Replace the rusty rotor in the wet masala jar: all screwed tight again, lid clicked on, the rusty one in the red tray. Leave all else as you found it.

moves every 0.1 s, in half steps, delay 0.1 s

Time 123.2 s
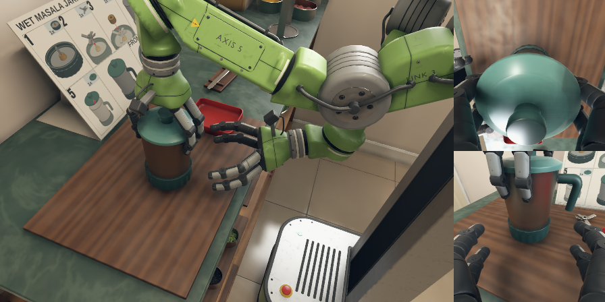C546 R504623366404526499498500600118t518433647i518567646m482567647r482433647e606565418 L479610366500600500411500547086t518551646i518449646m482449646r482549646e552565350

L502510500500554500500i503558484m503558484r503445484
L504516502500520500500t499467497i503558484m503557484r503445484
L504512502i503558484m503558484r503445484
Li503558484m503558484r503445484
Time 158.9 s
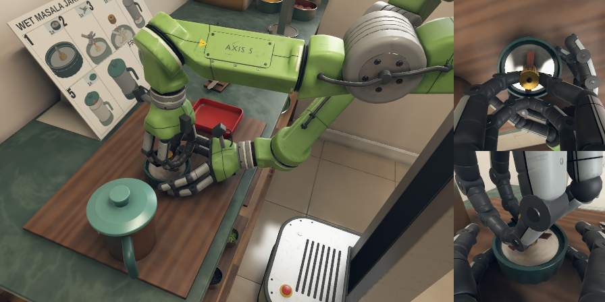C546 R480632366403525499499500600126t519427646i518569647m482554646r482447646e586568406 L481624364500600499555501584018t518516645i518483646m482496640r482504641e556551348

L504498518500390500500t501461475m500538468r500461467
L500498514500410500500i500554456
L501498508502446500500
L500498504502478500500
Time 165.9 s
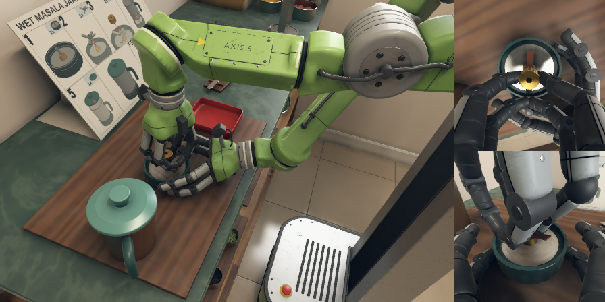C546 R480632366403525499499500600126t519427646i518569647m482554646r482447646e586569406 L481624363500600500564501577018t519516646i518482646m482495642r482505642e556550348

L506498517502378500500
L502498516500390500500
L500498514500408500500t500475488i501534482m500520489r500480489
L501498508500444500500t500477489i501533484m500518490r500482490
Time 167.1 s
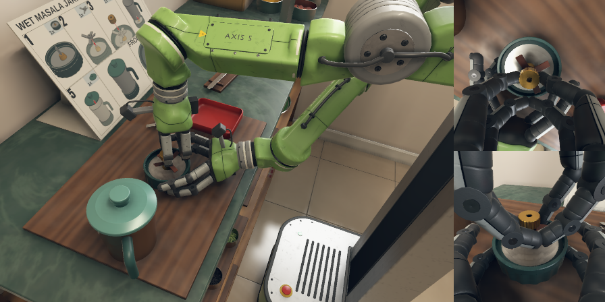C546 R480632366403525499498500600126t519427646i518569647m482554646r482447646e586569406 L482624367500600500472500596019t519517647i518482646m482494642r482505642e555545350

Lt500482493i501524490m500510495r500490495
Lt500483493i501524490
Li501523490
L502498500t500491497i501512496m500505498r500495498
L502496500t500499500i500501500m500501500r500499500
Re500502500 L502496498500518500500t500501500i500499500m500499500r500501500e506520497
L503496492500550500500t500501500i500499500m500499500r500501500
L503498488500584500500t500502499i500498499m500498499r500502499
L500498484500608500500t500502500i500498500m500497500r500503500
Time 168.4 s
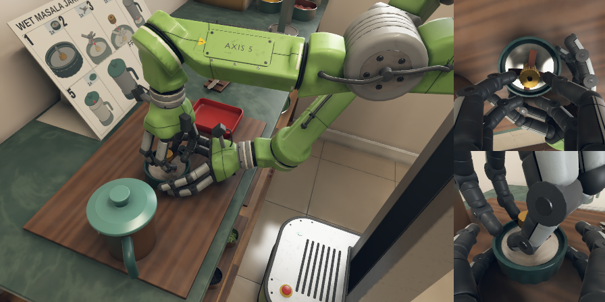C546 R480632366403525499499500600126t519427646i518569647m482554646r482447646e586569406 L481623363500600500570500571034t519525646i518475647m482482645r482517645e556551348

L485500494500624500500t500499500m500496501r500505501
L484500498500624502500
L482500502500624502500
L482500504500624500500
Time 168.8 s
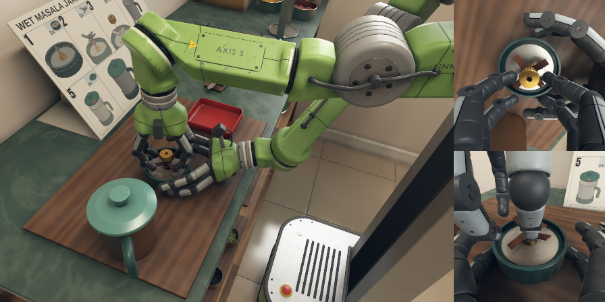C546 R480632366403525499499500600126t519427646i518569647m482554646r482447646e586569406 L477623362500600500600500491032t519524646i518476647m482477646r482523646e553554348

L485498508498624500500
L487498513500624500500
L490500517500624500500
L494500517500624500500
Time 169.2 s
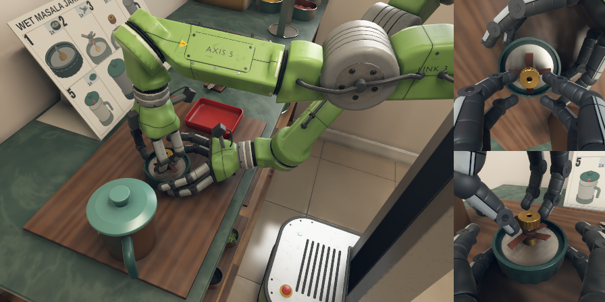C546 R480632366403525499499500600126t519427646i518569647m482554646r482447646e586569406 L474623364500600500557500418032t519524646i518476647m482477646r482524646e550556349

L498500518500624502500
L502498518500624502500
L504498518500624500500
L508498517500624500500
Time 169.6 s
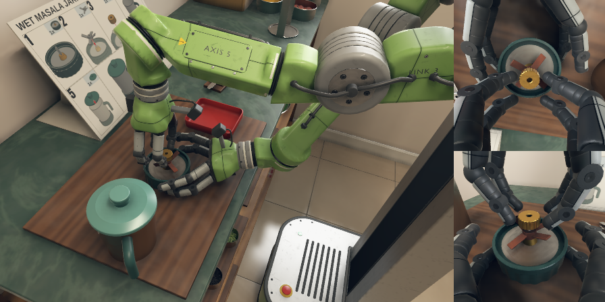C546 R480632366403525499499500600126t519427646i518569647m482554646r482447646e586569406 L474623367500600500473500404032t519524646i518476647m482477646r482524646e549559350

L512500517500624500500
L517500512500622500500
L517500508498622500500
L519500506500624500500
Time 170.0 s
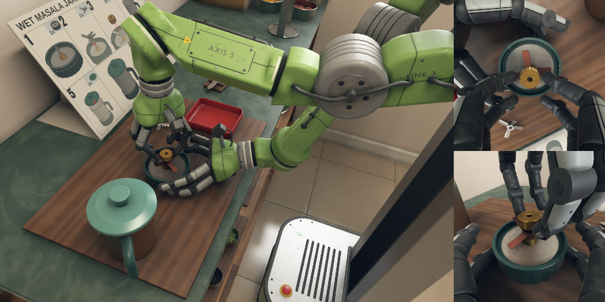C546 R480632366403525499499500600126t519427646i518569647m482554646r482447646e586569406 L476623370500600500409500459032t519524646i518476647m482477646r482524646e550562351

L520500502500624500500
L520500496500624500500
L517500494500616500500
L513500492500602500500
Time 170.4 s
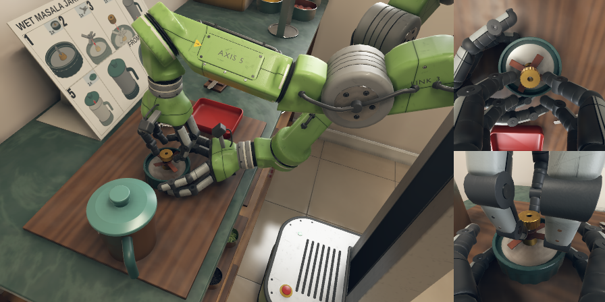C546 R480632366403525499499500600126t519427646i518569647m482554646r482447646e586569406 L480623370500600500410500544032t519524646i518476647m482477646r482524646e554565351

L509500493500572500500
L506500495500536500500
hold
hold
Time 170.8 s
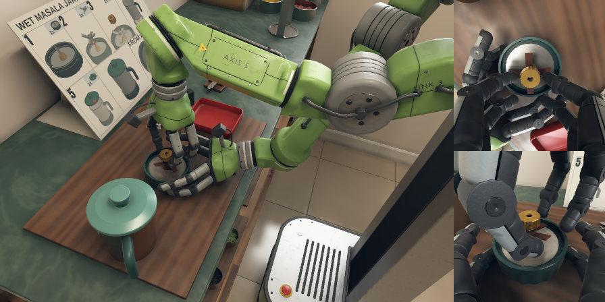C546 R480632366403525499499500600126t519427646i518569647m482554646r482447646e586569406 L481623369500600500437500577032t519524646i518476647m482477646r482524646e555568350

hold
hold
L500498502
hold
L500500502
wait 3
Lt500496500i500505500m500504500r500496500
L502502500
Lt500496500i500505500
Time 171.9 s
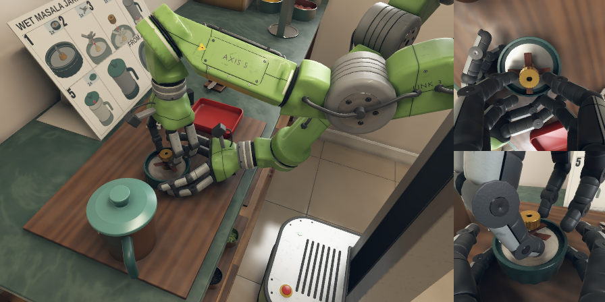C546 R480632366403525499499500600126t519427646i518569647m482554646r482447646e586569406 L481623369500600500436500577031t519523646i518477647m482477646r482523646e555568350

L500502500500496500500t500496500i500501499m500504500r500496500
L496500504500466500500t500501500m500504500r500496500
L493500507500432500500t500501500
L489500507500402500500t500491497i500514496m500511496r500489496
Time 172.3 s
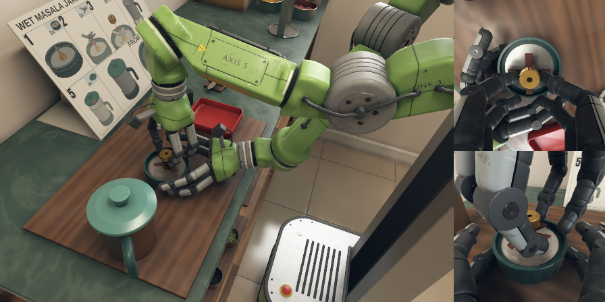C546 R480632366403525499499500600126t519427646i518569647m482554646r482447646e586569406 L481624369500600500430500571025t519520647i518479646m482482646r482518646e555567350

L485500508500386500500t500472487i500539480m500535480r500465480
L482500504500378500500t500459473i500553458m500549459r500451459
L482498500500376500500t500456468i500555450m500543458r500457458
L483498496500376500500t500458470i500554453m500541463r500459463
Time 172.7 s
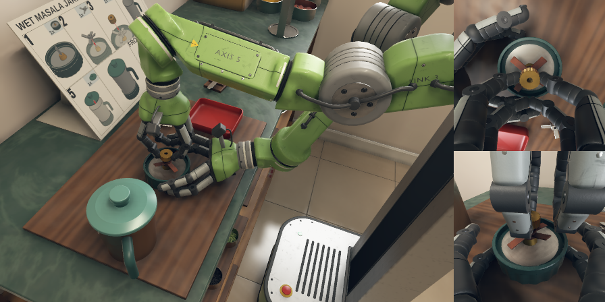C546 R480632366403525499499500600126t519427646i518569647m482554646r482447646e586569406 L478624370500600500400500503018t519517646i518483645m482496641r482505641e552564351

L485498492500376500500t500459472i500554455m500539466r500461466
L487498489500376502500t500460473r500461467
L490498487500376500500
L494498485500376500500
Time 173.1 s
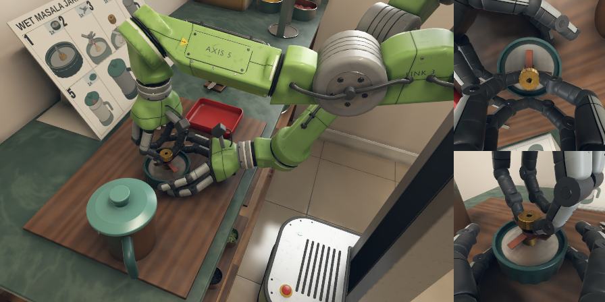C546 R480632366403525499498500600126t519427646i518569647m482554646r482447646e586569406 L474624369500600500434500425017t519516645i518483645m482496640r482505640e549560351

L496498482500376500500
L502498482500376500500i500553456m500539467r500461467
L504498483500376500500
L508498485500376500500t499461474r500461468
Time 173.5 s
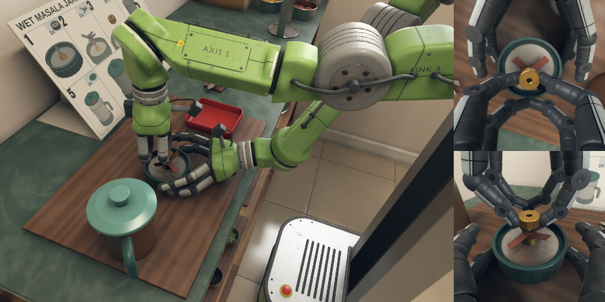C546 R480632366403525499498500600126t519427646i518569647m482554646r482447646e586569406 L473624365500600500515501401017t519516645i518483645m482496640r482505640e549557350

L513498487500376500500i500553457m500538468
L515498488500376500500r500462468
L515498492500376498500t501461475i500552459
L518498496500376498500t501462475m500537469r500463469e514492496
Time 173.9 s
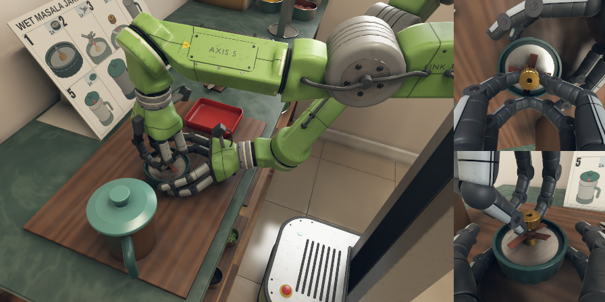C546 R480632366403525499498500600126t519427646i518569647m482554646r482447646e586569406 L475624362499600500586501449017t518516645i518483645m482496641r482505641e551554348

L518498500500376500500
L519498504500376500500
L519498508500376500500t500462476i500551460m500537470r500463470e516494500
L515498510500376500500e514508500
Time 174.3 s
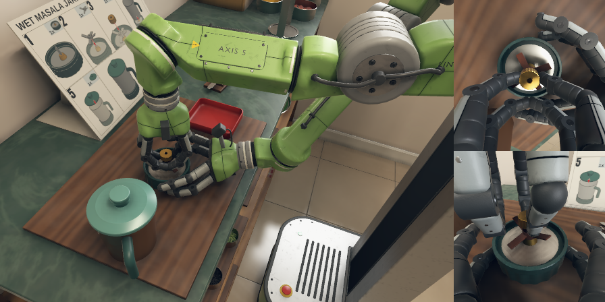C546 R480632366403525499498500600126t519427646i518569647m482554646r482447646e586569406 L479624362500600500594500533018t519517645i518483645m482496641r482505641e554552348

L514496515500376500500e510510503
L510496517500376500500e504506504
L506498517502378500500e502502504
L504498516502390500500t500463477i500551461m500536471r500464471
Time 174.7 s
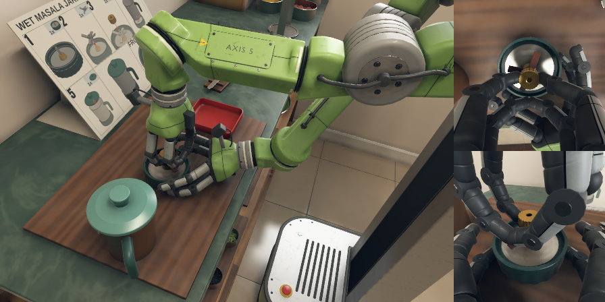C546 R479632366403525499498500600126t519427646i518569647m482554646r482447646e587569407 L482624365500600499535501594018t519516645i518483645m482496641r482505641e557553349

L502496514500410500500
L501492508500446500500
L500486504
L502476500500496500500
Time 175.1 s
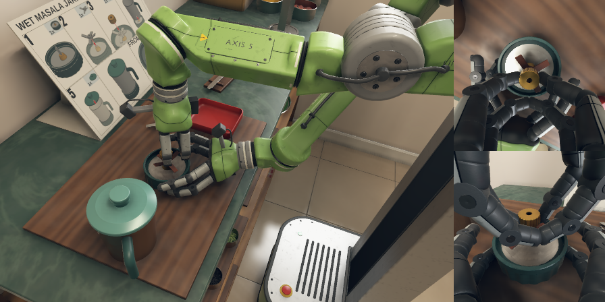C546 R479632366403525499498500600126t519427646i518569647m482554646r482447646e587569407 L482623367500600500473500596018t519516645i518483645m482496641r482505641e556551349

L502468500500504500500
L502464498500522500500
L501468494500540500500
L501480494500532500500
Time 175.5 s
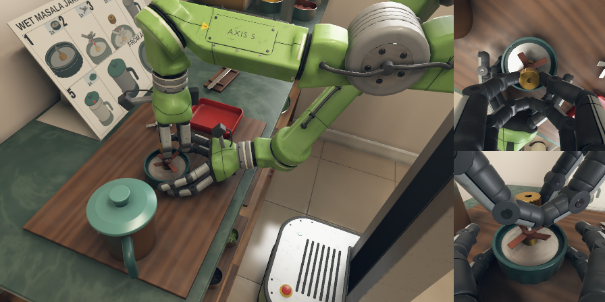C546 R480632366403525499498500600126t519427646i518569647m482554646r482447646e587569407 L482617367500600500477500597018t519516645i518483645m482496641r482505641e557549349

hold
L502498502
hold
Re493492495 L500498502500502500500e498490500
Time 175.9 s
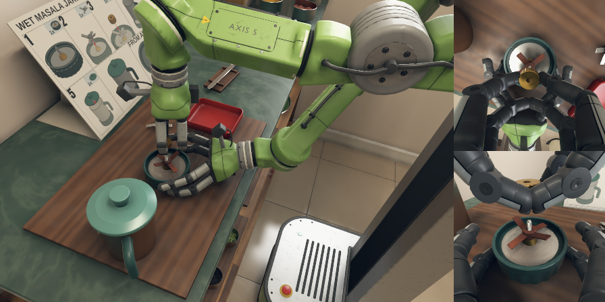C546 R479632366403525499498500600126t519427646i518569647m482554646r482447646e587569407 L482615366500600500491500600018t519516645i518483645m482496641r482505641e557549349

L496494500500506500500
L488490503500512500500
L467498510500522500500
L442508519500532500500
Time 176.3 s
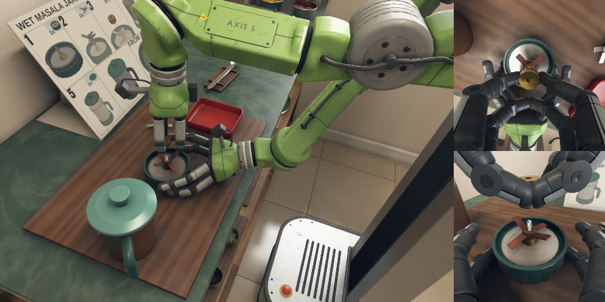C546 R479632366403525499499500600126t519427646i518569647m482554646r482447646e586568406 L481614367500600500495500600018t519516645i518483645m482496641r482505641e556547349

L420526525500538500500
L409540528500542502500
L409548528500542502500
L418550525500540502500
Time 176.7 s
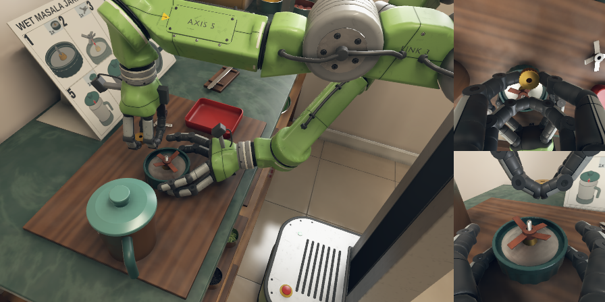C546 R479632366403525499498500600126t519427646i518569647m482554646r482447646e586568406 L466619371501600500521500598018t519516645i518483645m482496641r482505641e540547353

L442554517500536504500
L465558508500532504500
L486552502500520504500
L494538501500510504500
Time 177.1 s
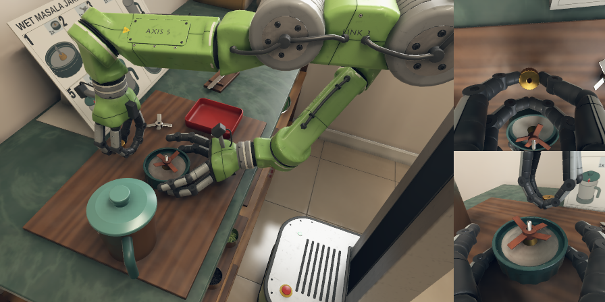C546 R479632366403525499498500600126t519427646i518569647m482554646r482447646e586568406 L453630375502600500545499589018t519516645i518483645m482496641r482505641e525547357

L500524500
L500512500
L502504500
Lt499464478i501551461r500464472
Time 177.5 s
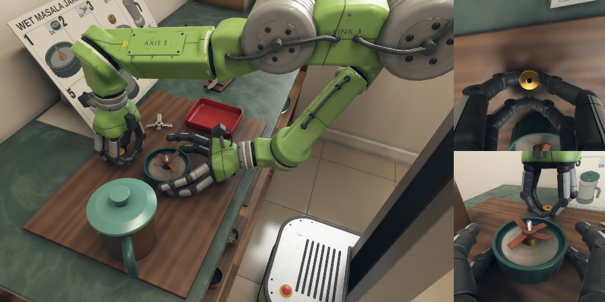C546 R479632366403525499498500600126t519427646i518569647m482554646r482447646e586568406 L452636375500600500549500587018t519516645i518483645m482496641r482505641e523549357

hold
hold
Lt500480491i501530485m500521488r500479488
Lt501500500i500501500m500501500r500499500
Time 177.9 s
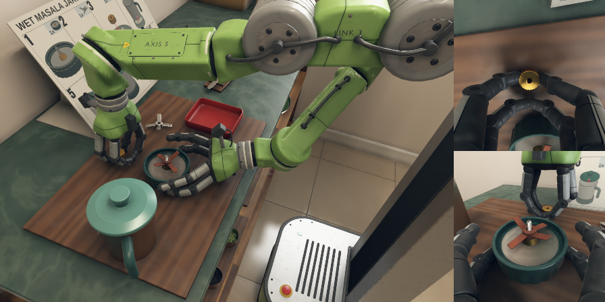C546 R479632366403525499498500600126t519427646i518569647m482554646r482447646e586568406 L452636375500600500549500587018t518516645i518483645m482496641r482505641e524549357

Lt501501500i500499500m500499500r500501500
Lt501501500i500499500
Lt500501499i500499499m500499499r500501499
L500496500t500502500i500499500m500499500r500501500
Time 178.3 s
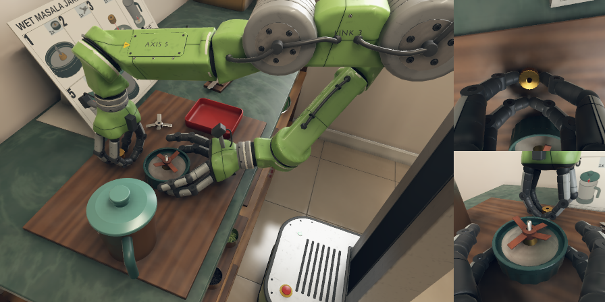C546 R479632366403525499498500600126t519427646i518569647m482554646r482447646e586568406 L452636375500600500549500587023t519519646i518480646m482493642r482507642e524549357

L500490500t500506500i500496500m500489502r500510502
L502482500i500495501m500487504r500513504
L502470500500506500500t500504501i500497501m500486504r500513504
L502454498500514500500t499500501m500491503r500509503
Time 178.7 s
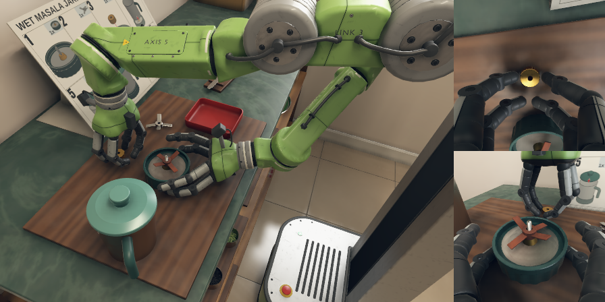C546 R479632366403525499498500600126t519427646i518569647m482554646r482447646e586568406 L452634375500600500549500587031t519524646i518477646m482486643r482514643e524548357

L500436496500530500500m500495502r500506502
L505430491500546500500m500497501
L521440486500562498500
L542458477500570498500
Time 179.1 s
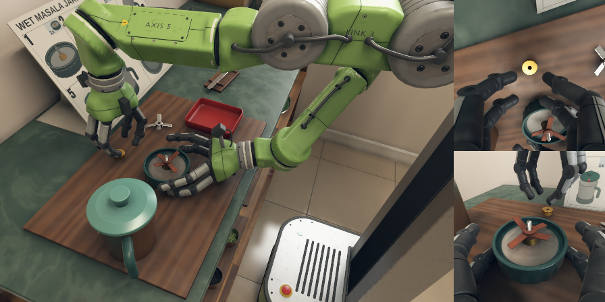C546 R479632366403525499498500600126t519427646i518569647m482554646r482447646e586568406 L452623374499600500565500576032t518524647i518476647m482477647r482523647e527546356

L565480467498572498500i500499500m500499500
L580496461498572498500
L586506462500572498500
L581508465500566498500
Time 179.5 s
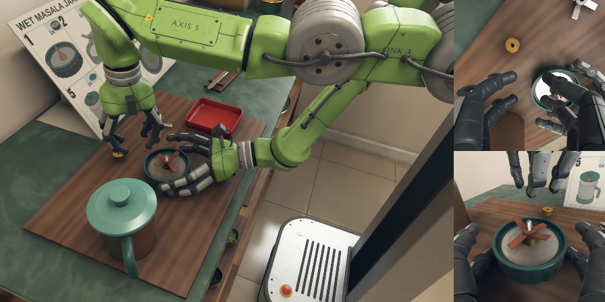C546 R479632366403525499498500600126t519427646i518569647m482554646r482447646e586568406 L464617368499600500593501536032t518524647i518476647m482476647r482524647e540550352

L562506475500550498500
L540504483498534498500
L519502494500518498500
hold
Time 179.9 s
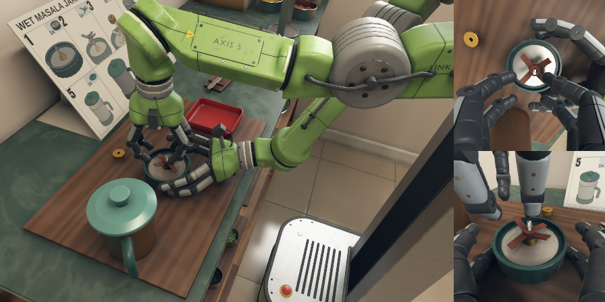C546 R480632366403525499498500600126t519427646i518569647m482554646r482447646e586568406 L476618362499600500600501500033t518524647i518475647m482476647r482524647e553555348

hold
hold
hold
L502508500i500501500
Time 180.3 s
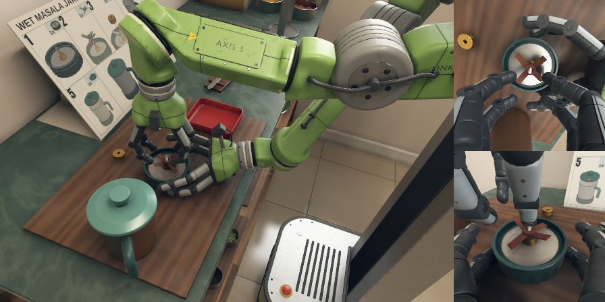C546 R479632366403525499498500600126t519427646i518569647m482554646r482447646e586568406 L477618362500600500600500497033t518524647i518475647m482476647r482524647e553555348

L502518500500498500500
L502528500
L502532500500498500500
L502530498
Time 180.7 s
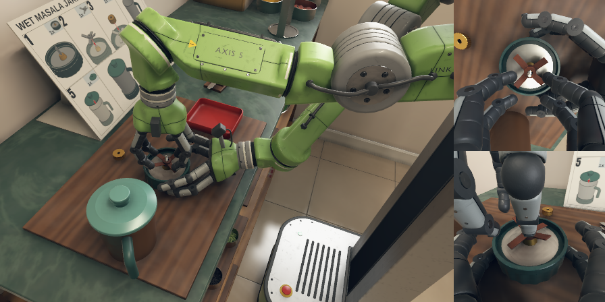C546 R479632366403525499498500600126t519427646i518569647m482554646r482447646e586568406 L477623362500600500600500498032t518524647i518476647m482476647r482524647e553556348

L502526500
L502518500
L502512502
hold
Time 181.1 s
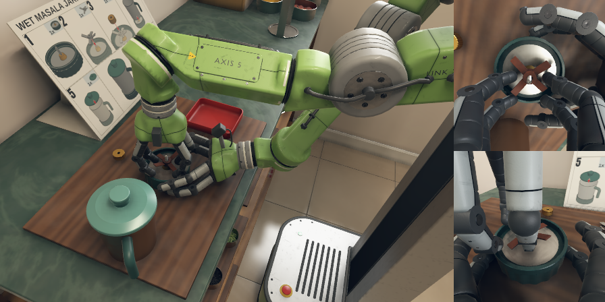C546 R479632366403525499498500600126t519427646i518569647m482554646r482447646e586568406 L477627361500600500600500498032t518524647i518476647m482476647r482524647e553558348

hold
L502506500500500500500t500497500i500503500m500503500r500497500
Lt500495500i500505500m500505500r500495500
Li500505500
Lt500495500i500505500m500505500
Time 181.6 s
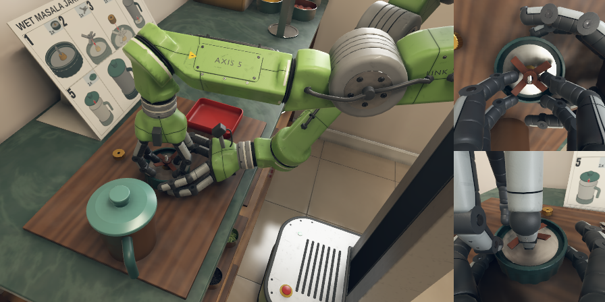C546 R480632366403525499498500600126t519427646i518569647m482554646r482447646e586568406 L477627361500600500600500498026t518521647i518479647m482478647r482524647e553558348

Lt500495500i500505500m500505500r500495500
Lt500495500i500505500m500505500r500495500
Lt500498500i500501500m500505500
Lt500501500m500505500
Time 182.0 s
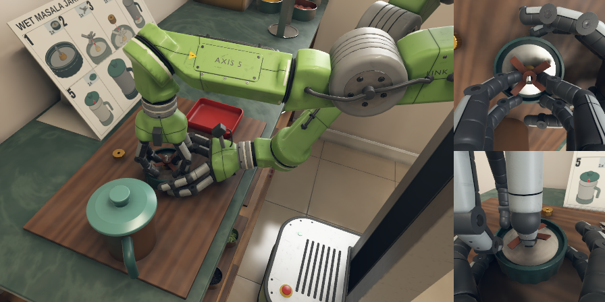C546 R480632366403525499499500600126t519427646i518569647m482554646r482447646e586568406 L478627361500600500600500498018t518516647i518483647m482484647r482523647e553558348

Lm500505500r500495500
Lm500505500
Lm500505500r500499500
Lm500505500
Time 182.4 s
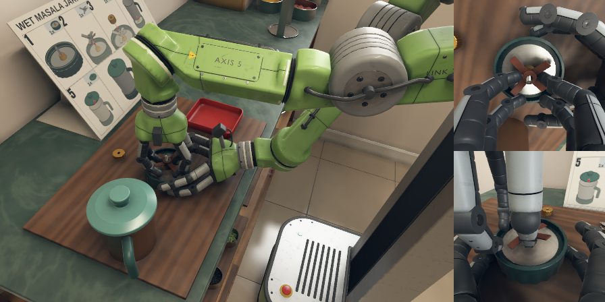C546 R480632366403525499499500600126t519427646i518569647m482554646r482447646e586568406 L478627361500600500600500498019t518518647i518482647m482489647r482523647e553558348

Lt500499500m500505500
Li500502500m500503500r500499500
Lt500492497i500511496m500508496r500490497
Lt500486495i500520492m500516491r500480494
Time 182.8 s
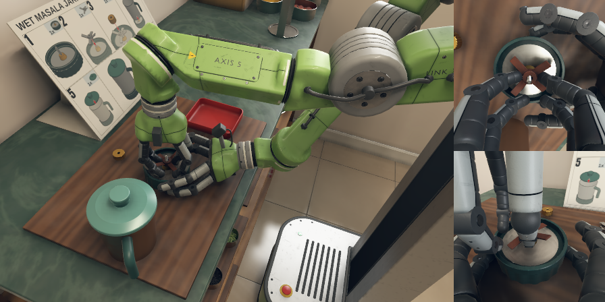C546 R480632366403525499499500600126t519427646i518569647m482554646r482447646e586568406 L478627361500600500600500498019t518517647i518483647m482494647r482524646e553558348

Lt500482492i500526488m500521487r500474490
Lm500515491
Lt500482492m500514492r500484493
L502498500
L502490500
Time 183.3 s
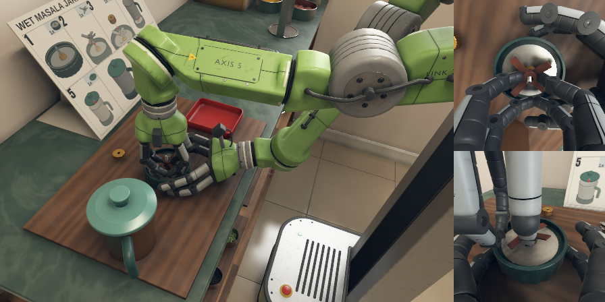C546 R479632366403525499499500600126t519427646i518569647m482554646r482447646e586568406 L478628361500600500600500498014t518515646i518485646m482502642r482512643e553558348

L502478502
L502466504
L507464511
L513468527500502500500
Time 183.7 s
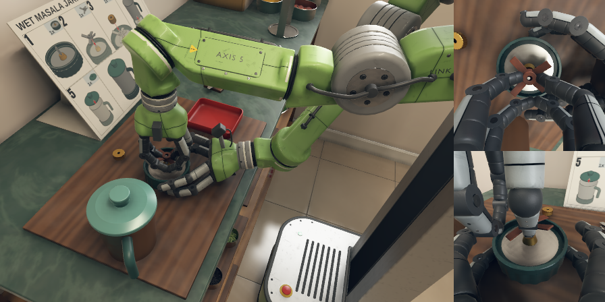C546 R479632366403525499499500600126t519427646i518569647m482554646r482447646e586568406 L478623362500600500600500498013t518514646i518485646m482502642r482512643e554557348

L529480557500506500500
L541488580500510500500
L549496595500510500500
L550498601500510500500
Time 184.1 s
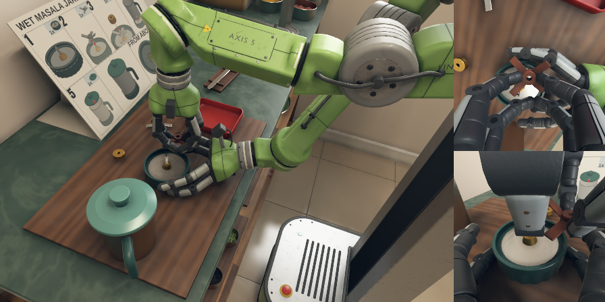C546 R479632366403525499499500600126t519427646i518569647m482554646r482447646e586568406 L484619374499600500600501494013t518514646i518485646m482502642r482512643e557555350

L550500603500510498500t501485493i500525488
L550500603502510498500
L550500601502510498500
L549502597502510500500
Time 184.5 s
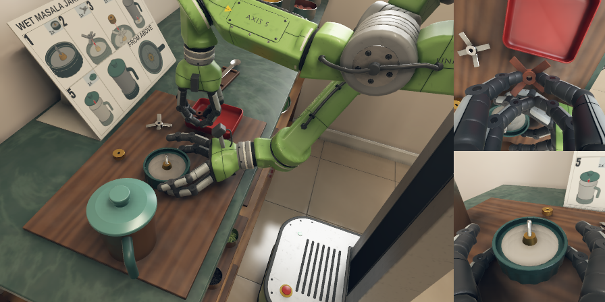C546 R479632366403525499499500600126t519427646i518569647m482554646r482447646e586568406 L494619395500600500599500487013t519514646i518485646m482502642r482512643e560554356

L541514582502510500500
L531530561502510500500
L516534534502508500500
L508532513
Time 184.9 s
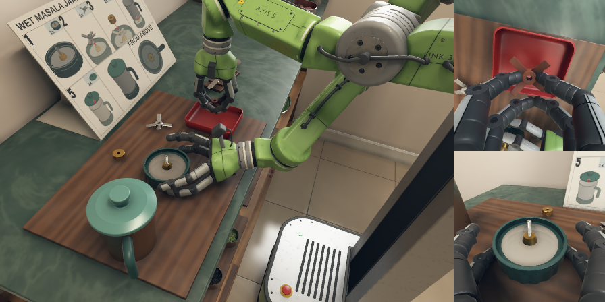C546 R480632366403525499498500600126t519427646i518569647m482554646r482447646e586568406 L501623410500600500598500480013t519514646i518485646m482502642r482512643e561554361

L502518502
hold
hold
hold
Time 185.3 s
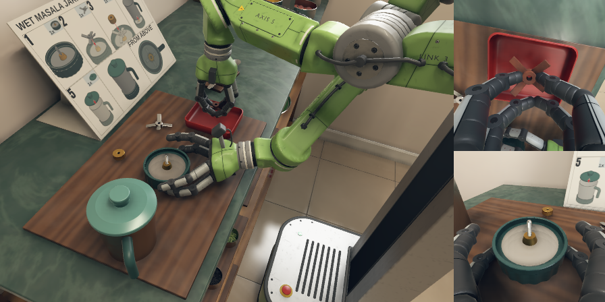C546 R479632366403525499499500600126t519427646i518569647m482554646r482447646e586568406 L502627411500600500598500479013t519514646i518485646m482502642r482512643e561556362

L500506500
L500514500
L500522500
L500528500
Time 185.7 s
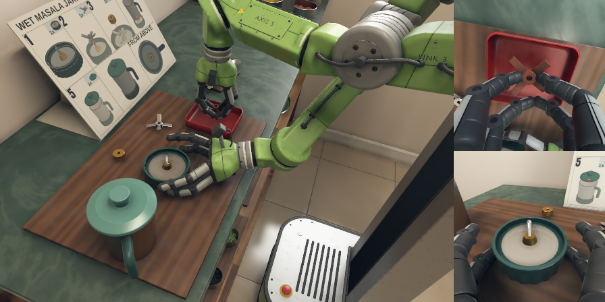C546 R479632366403525499498500600126t519427646i518569647m482554646r482447646e586568406 L501629411500600500598500479013t519514646i518485646m482502642r482512643e561556362

L500530500
L500526502
L502520500t499484493i501526488
L502514500i501526488
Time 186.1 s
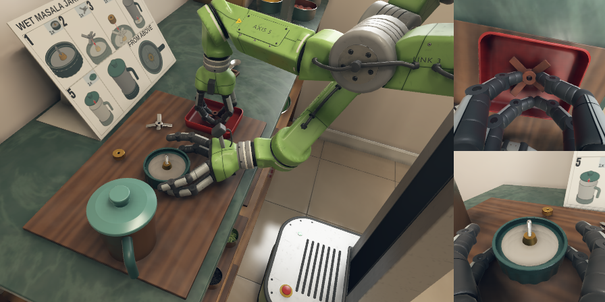C546 R479632366403525499498500600126t519427646i518569647m482554646r482447646e586568406 L501634411500600500598500479013t519514646i518485646m482502642r482512643e560558363

Li501526488
Li501525488
Li501525488
Li501525488
Lt500488495i501519492m500511494r500488495
Lt500496499i500507498m500504499r500496499
L502500500t500501500i500499500m500499500r500501500
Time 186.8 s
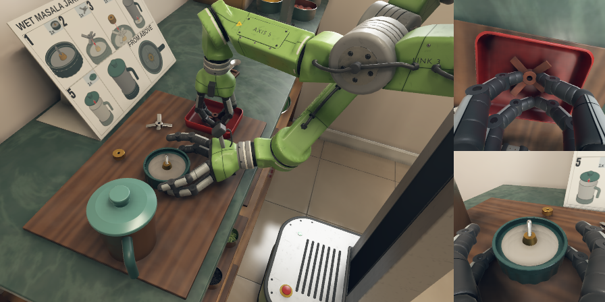C546 R480632366403525499498500600126t519427646i518569647m482554646r482447646e586568406 L501635411500600500598501479013t518514646i518485646m482502642r482513643e560559363

Lt500501500i500499500m500499500r500501500
Lt500502500i500498500m500498500r500502500
Lt500502500i500498500m500498500r500502500
L500500500t500506500i500495500m500492501r500506501e500506500
